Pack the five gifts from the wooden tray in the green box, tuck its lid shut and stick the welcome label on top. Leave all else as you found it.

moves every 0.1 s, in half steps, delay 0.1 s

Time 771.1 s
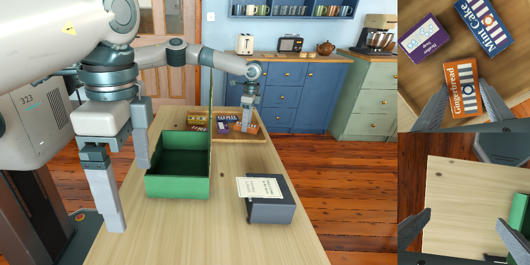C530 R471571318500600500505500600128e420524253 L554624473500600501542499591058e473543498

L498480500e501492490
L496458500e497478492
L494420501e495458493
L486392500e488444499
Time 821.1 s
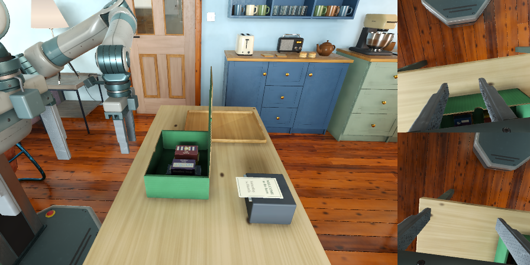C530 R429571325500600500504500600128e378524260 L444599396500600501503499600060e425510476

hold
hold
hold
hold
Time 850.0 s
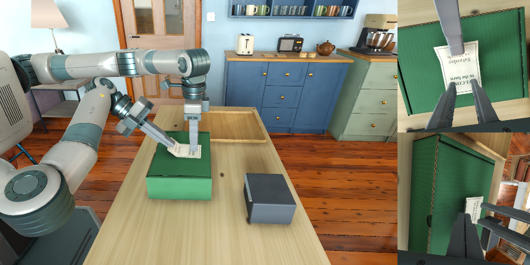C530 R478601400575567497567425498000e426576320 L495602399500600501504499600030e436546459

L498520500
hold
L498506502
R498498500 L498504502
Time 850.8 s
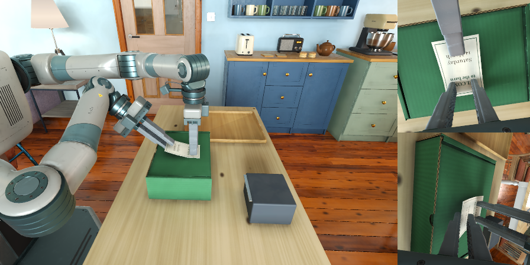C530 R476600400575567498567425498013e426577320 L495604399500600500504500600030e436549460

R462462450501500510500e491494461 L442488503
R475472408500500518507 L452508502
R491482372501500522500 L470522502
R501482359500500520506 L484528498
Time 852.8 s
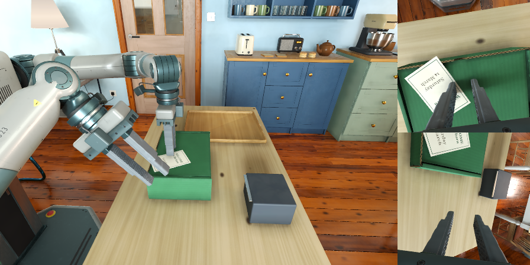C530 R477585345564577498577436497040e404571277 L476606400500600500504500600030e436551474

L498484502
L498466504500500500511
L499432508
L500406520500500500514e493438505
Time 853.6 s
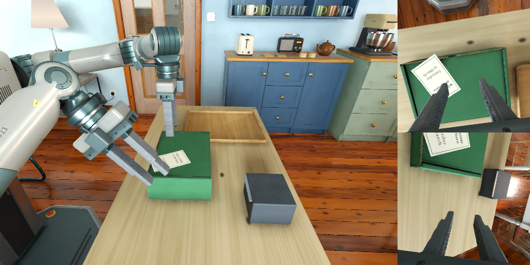C530 R477585345564577498577436497040e404571277 L477585408500600500504500600060e434535479

L507432578e478442549
L505450560e482456534
L502470534e490476517
L500486516e496490504
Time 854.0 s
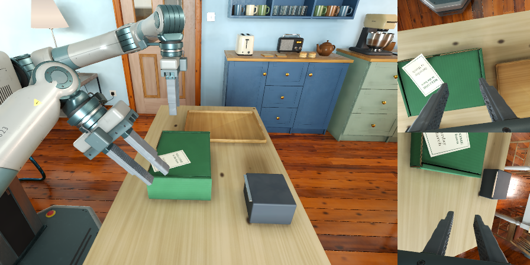C530 R477585345564577498577436497040e404571277 L479576419500600500504500600060e431528486

hold
hold
hold
R488504522499498492500 L500512500500498500496
R479510543500498482492 L504528500500498500487
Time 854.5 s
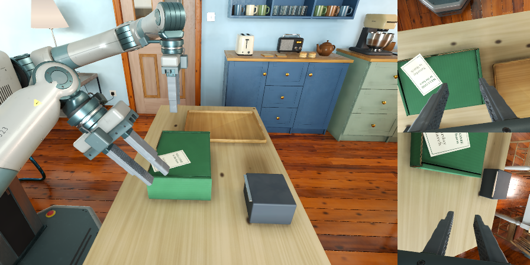C530 R477585345564577498577436497040e404571277 L479575420500600500504500600060e430527487

R465522577498498468500 L508552497
R455528600499498456500e524554546 L512570497500500500491
R446532619500498450500e532570565 L513582494
R440532624500498448494e537592588 L513588492498500500492
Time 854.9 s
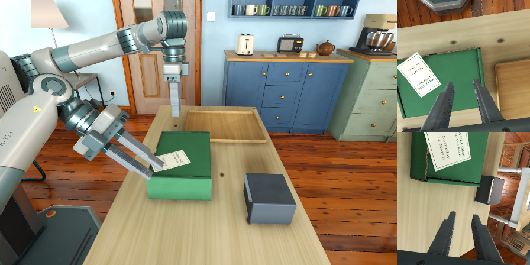C530 R473588354574567498567425498032e405576280 L480582419500600501503499600038e431530487

R439530628502496447500e528634616 L513584492
R438530624502496445500e509664626 L511578495
R445534611504490445500e471674596 L508564497
R450538590506482445496e429664545 L504550498
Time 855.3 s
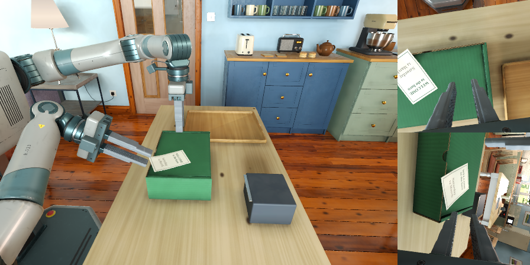C530 R464594375591542500542409500026e411595297 L483596418499600500503500600030e433538486

R463540561506470447500e386640471 L500538498
R474542535506460451500e357610418 L500530496
R484538516503460459500e360578402 L500522498
R491530507502466468500e381550413 L500516498
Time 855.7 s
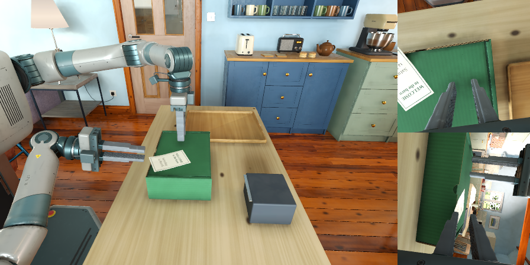C530 R457601388598511516511401500022e390623295 L484604417500600500503500600030e434543486

R494518503500478480500e423526445 L498510500
L498504502
hold
hold
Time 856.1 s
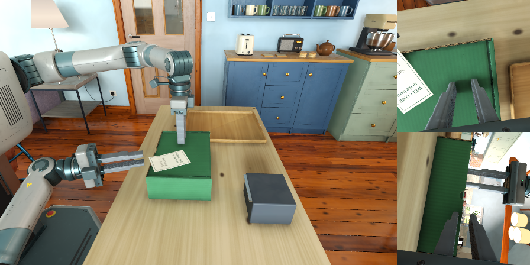C530 R456605388596500528500400500022e381626289 L484606417500600500503500600030e434544486

hold
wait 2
R504498504
R509500505498500502493e501506508
R517500508498500504500e504508516
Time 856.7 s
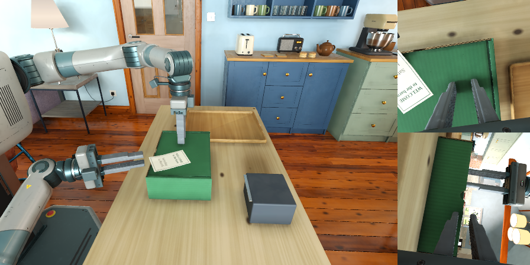C530 R456605388596500528500400500022e381626288 L484606417500600500503500600030e434544486

R521500510497500506500e506510519
R523498509497500506500e506508519
R519500506497500506500e504510516
R511500505
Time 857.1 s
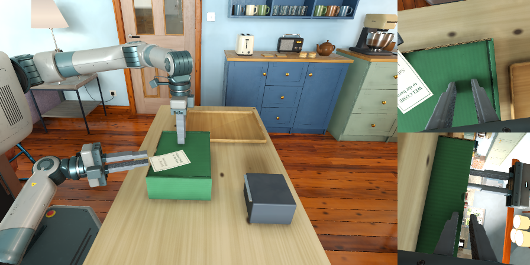C530 R460605389596504528503400502015e382628291 L484606417500600500503500600030e434544486

hold
hold
R498498500500500500485
hold
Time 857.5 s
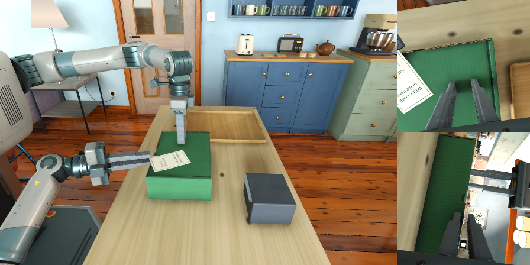C530 R461605390596505528505400502015e382629292 L484606417500600500503500600030e434544486

hold
hold
R500496500498500502500
R500496500497500508500e509498509
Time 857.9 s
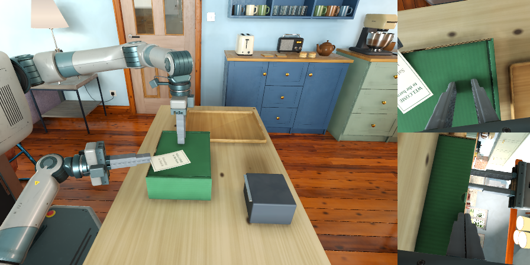C530 R461605390596505528505400502000e382629292 L484606417500600500503500600030e434544486

R500494502493500513500e514500516
R500492502492500519500
R500492502490500521500
R500490502489500523500
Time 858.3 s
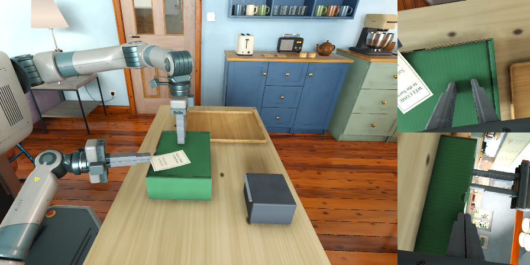C530 R461604390595513528512401505000e385627294 L484606417500600500503500600030e434544486

R500492502489500523500
R500492502489500523500
R500492502490500521500
R502490502490500521500
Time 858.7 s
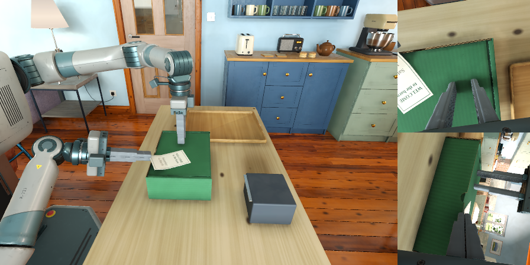C530 R461604390593526527524404511000e391623296 L484606417500600500503500600030e434544486

R502490502490500519500
R502488502492500517500
R500488502494500515500
R500488502493500513500
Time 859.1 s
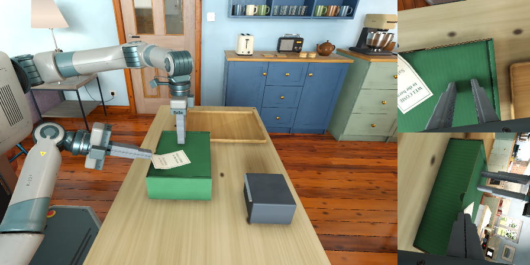C530 R462602390589538525535408516000e398618300 L484606417500600500503500600030e434544486

R500488502495500511500
R500488502495500509500
R502488502497500508500
R502486502497500506500
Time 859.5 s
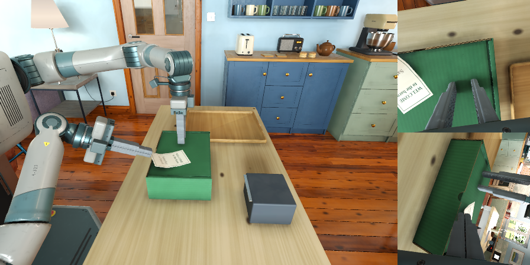C530 R462600390586545524542411518000e404613303 L484606417500600500503500600030e434544486

R502486502497500506500
R502486502
R502486504498500504500
R502486504
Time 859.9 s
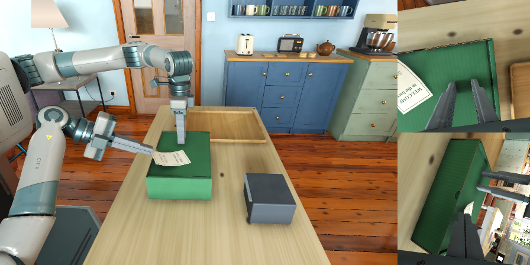C530 R463599390584548523544413520000e406611304 L484606417500600500503500600030e434544486

R504486504
R504484504
R504484504
R504484504e508484501
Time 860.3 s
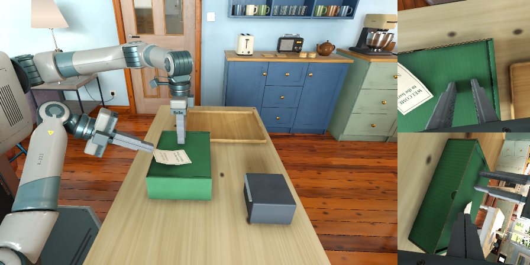C530 R464596391584549523546413520000e408609305 L484606417500600500503500600030e434544486

R502486502
R502486502
R500486502
R502486504
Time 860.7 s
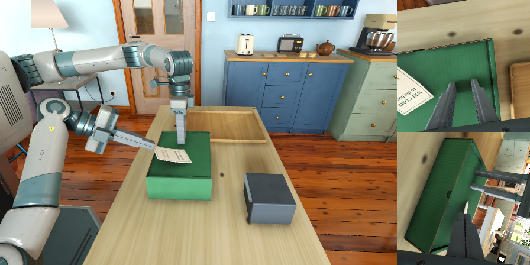C530 R464594391584549523546413520000e409607305 L484606417500600500503500600030e434544486

R500488502
R500492502
hold
hold
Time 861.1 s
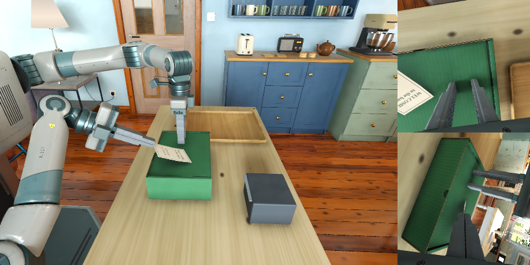C530 R465593391584549523546413520000e410606306 L484606417500600500503500600030e434544486

hold
Re495516509
Re487542530
Re480568551
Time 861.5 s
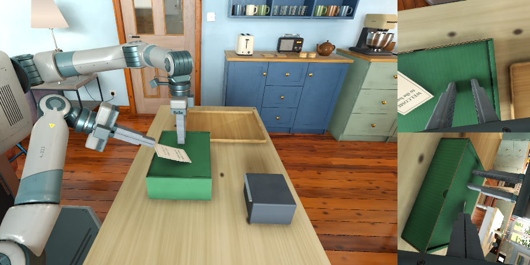C530 R465593391584549523546413520000e410607306 L484606417500600500503500600030e434544486

Re474582568
Re469584578
Re467580582
Re466574587
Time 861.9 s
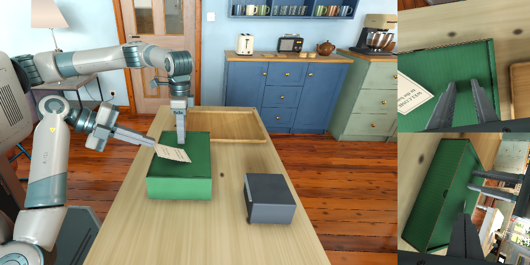C530 R465593391584550523546413520000e406618316 L484606417500600500503500600030e434544486

Re464570591
Re463564595
Re461558599
Re462550603
